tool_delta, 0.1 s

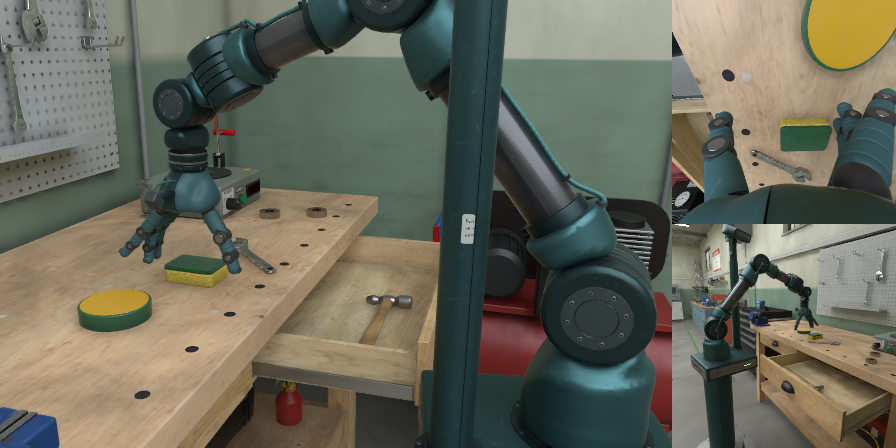R -232 329 936, -3 100 1, -96 -3 29, 126, tips 0 -75 145, 35 100 131, 12 73 147, -12 72 146, -35 101 131. Camera 562, 0 28 96, 100 -1 0

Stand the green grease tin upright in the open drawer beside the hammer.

R546533503499500500500t500501500i500503498m500500500r500499500l500503497
